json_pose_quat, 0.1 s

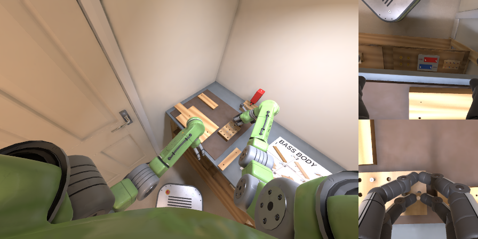R 605 -352 89, 28 27 -92, 70 -72 0, 0, tips 18 -5 147, 18 7 146, -18 10 147, -18 -10 147. L 385 -41 76, 0 0 -100, 68 73 0, 126, tips 19 87 138, 18 -87 139, -18 -87 138, -18 87 138. Base. Camera 104 5 808, 55 5 -83, 10 -100 0
{"right": {"position": [0.605, -0.352, 0.089], "rotation": [0.075, -0.909, -0.368, -0.183], "gripper": 0.000, "thumb": [0.018, -0.005, 0.147], "index": [0.018, 0.007, 0.146], "middle": [-0.018, 0.010, 0.147], "ring": [-0.018, -0.010, 0.147]}, "left": {"position": [0.385, -0.041, 0.076], "rotation": [0.001, -0.368, -0.930, 0.000], "gripper": 0.126, "thumb": [0.019, 0.087, 0.138], "index": [0.018, -0.087, 0.139], "middle": [-0.018, -0.087, 0.138], "ring": [-0.018, 0.087, 0.138]}, "base": [0.000, 0.000, 0.000]}

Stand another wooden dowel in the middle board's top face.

{"right": {"position": [0.597, -0.332, 0.094], "rotation": [0.077, -0.908, -0.369, -0.182], "thumb": [0.018, -0.002, 0.145], "index": [0.018, 0.002, 0.144], "middle": [-0.018, 0.004, 0.145], "ring": [-0.018, -0.004, 0.145]}, "left": {"position": [0.386, -0.041, 0.075], "rotation": [0.002, -0.368, -0.930, 0.001], "index": [0.018, -0.086, 0.138], "ring": [-0.018, 0.088, 0.138]}}
